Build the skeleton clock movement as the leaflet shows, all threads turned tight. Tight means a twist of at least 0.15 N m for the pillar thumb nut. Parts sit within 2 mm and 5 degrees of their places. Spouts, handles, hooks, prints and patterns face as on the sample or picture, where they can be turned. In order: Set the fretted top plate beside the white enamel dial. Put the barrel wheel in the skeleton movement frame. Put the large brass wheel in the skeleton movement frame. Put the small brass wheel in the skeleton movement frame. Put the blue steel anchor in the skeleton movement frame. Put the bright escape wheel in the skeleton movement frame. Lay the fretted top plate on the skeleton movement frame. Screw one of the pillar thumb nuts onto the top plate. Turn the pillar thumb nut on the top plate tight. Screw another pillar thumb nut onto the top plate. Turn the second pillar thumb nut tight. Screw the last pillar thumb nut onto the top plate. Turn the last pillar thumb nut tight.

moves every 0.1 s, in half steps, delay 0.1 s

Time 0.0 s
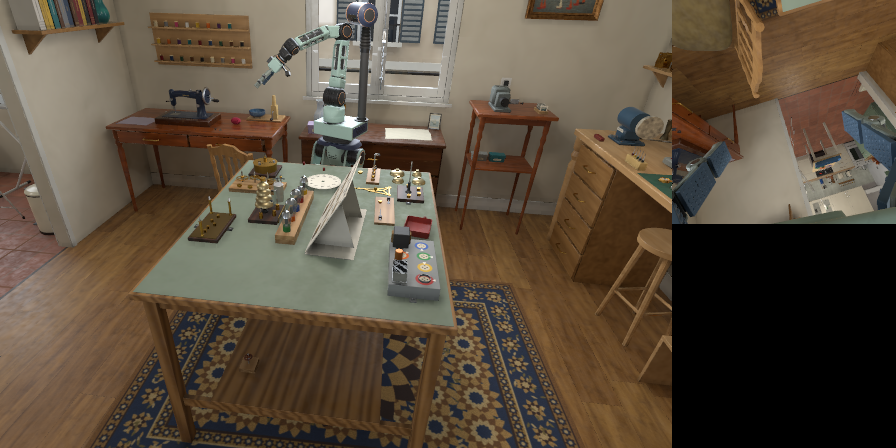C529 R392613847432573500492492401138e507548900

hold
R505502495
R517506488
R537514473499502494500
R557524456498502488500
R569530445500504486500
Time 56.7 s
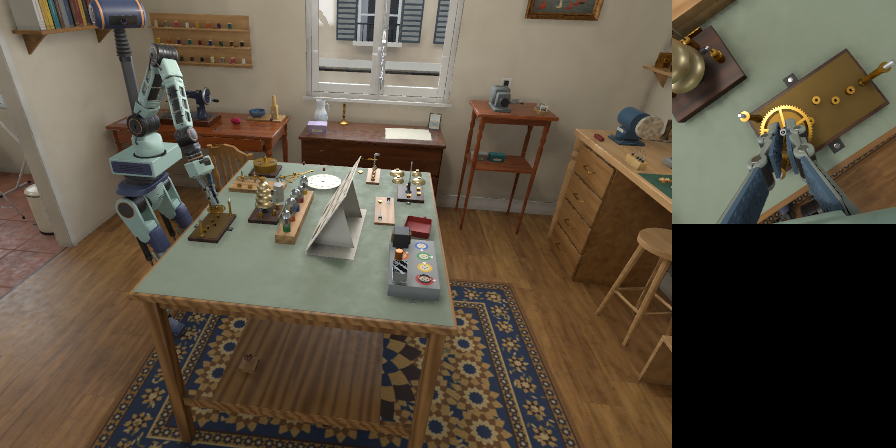C529 R374692639534592483455500411007e323558699

R504504503
R502508502
R500510500
R498510500
R500510500
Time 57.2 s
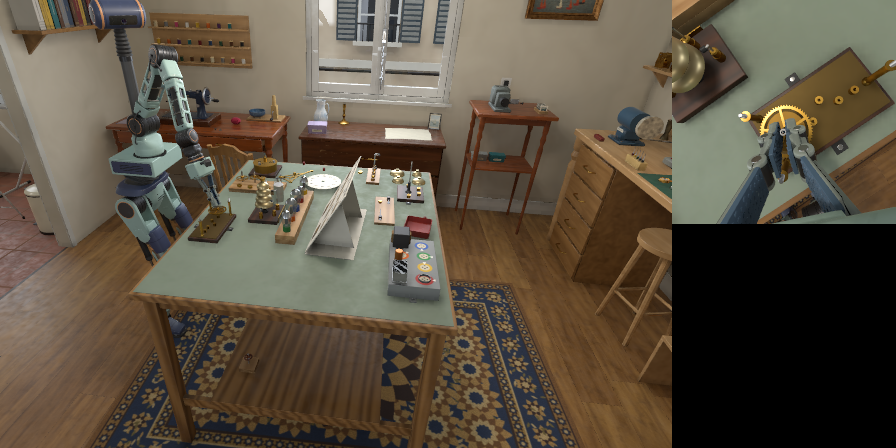C529 R375694640535592483455500411007e323559697

R500510500
R500510500502500500500
R500510502
R500508502
hold
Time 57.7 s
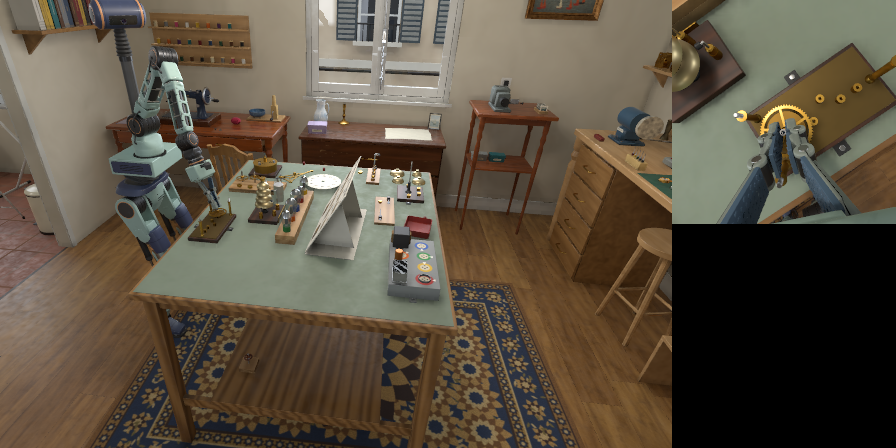C529 R375696640535592483455501411007e324560695

hold
R500500500500500500500
hold
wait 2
R500500500500500500511
hold
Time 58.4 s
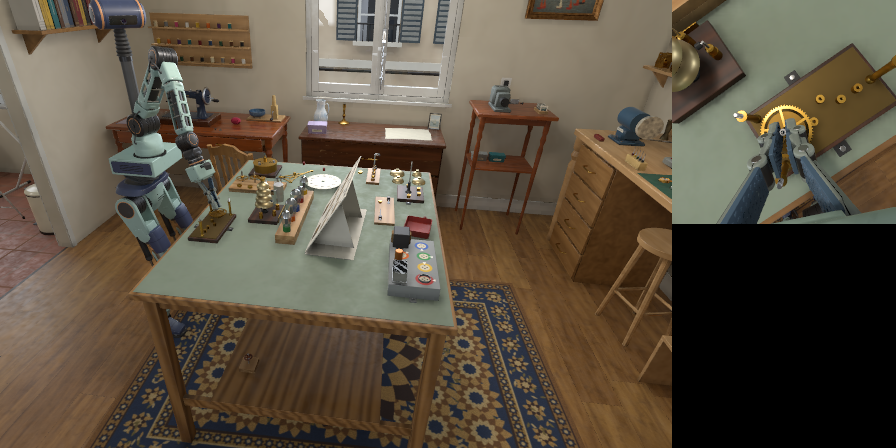C529 R375696640535592483455501411007e323560694

hold
hold
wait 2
R500490500
R500476502
R499452508
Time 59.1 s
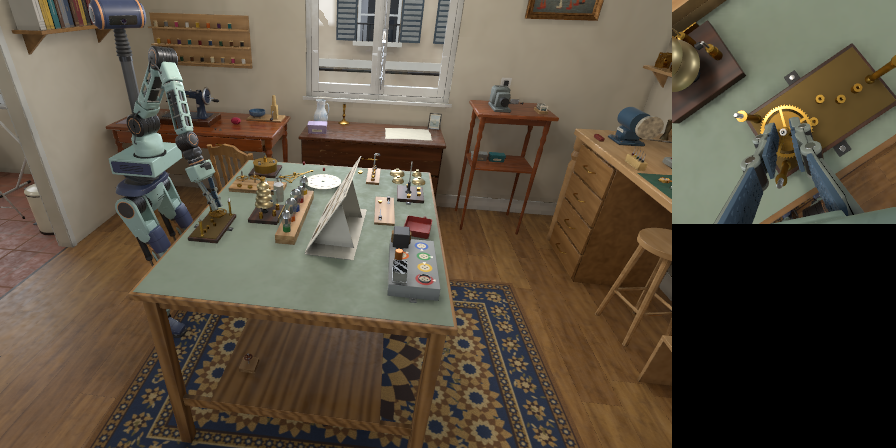C529 R375696640535592483455501411018e323560695

R501432520500498500508
R502436544500488502500
R505452570500478502500
R507472588500472502500
R509488598500470500500
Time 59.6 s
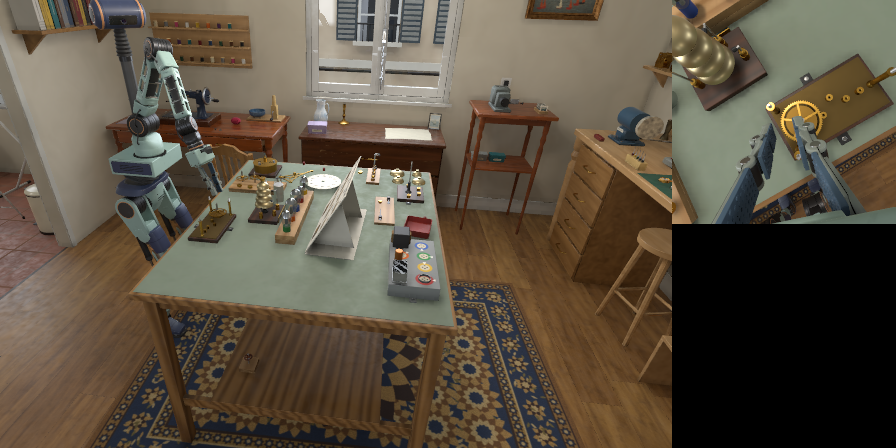C529 R376681649536592486463500407026e314552707

R509496600500472500500
R507498600502472502500
R507500600502472502500
R507502600502470500500
R507502602500470500500
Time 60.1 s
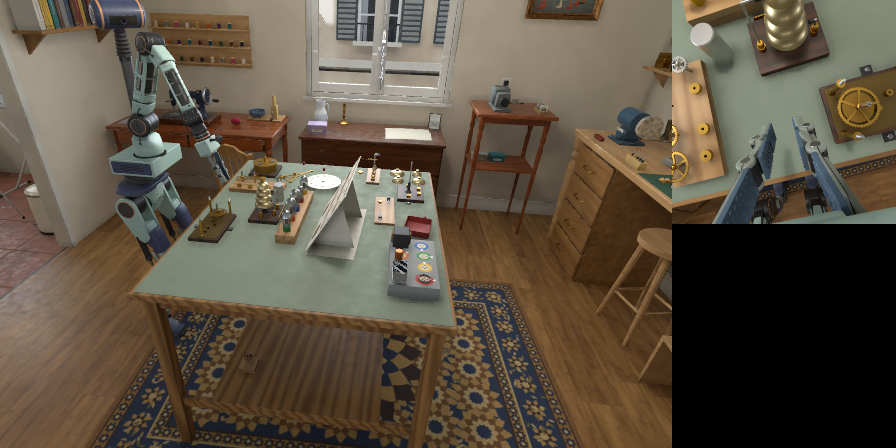C529 R378679676538592496489500401026e305548713

R507502600500470502500
R509506600500472502500
R509508600502472500500
R507510600502472500500
R505510600502470500500e509502523
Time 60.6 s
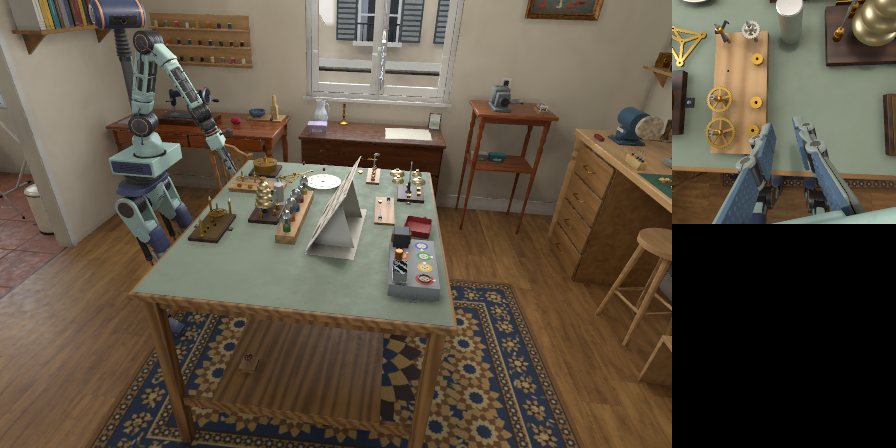C529 R380681704537593506517500401026e302547717

R507512600500470502500e515504524
R508514596500472502500e518506518
R507522582502476500500e528510514
R503530566502480500500e534512510
R503530540500488500500
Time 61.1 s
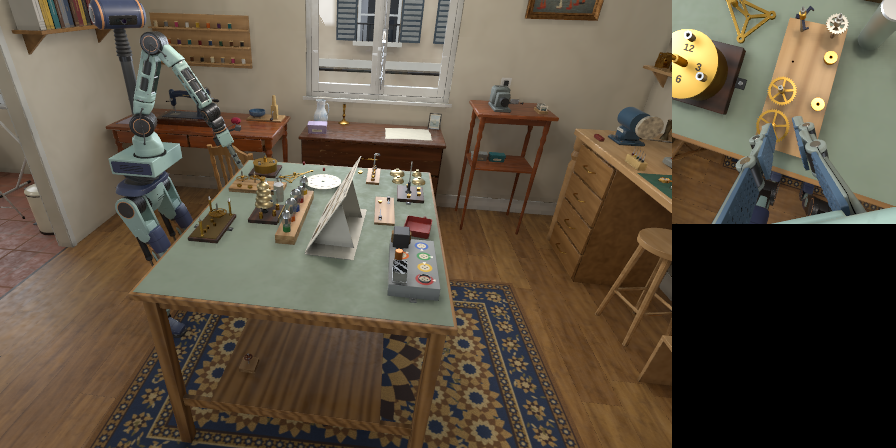C529 R382685730533593515542500409026e307549723

R502524516
R501514504
R500504500502500500500
R500500498
hold
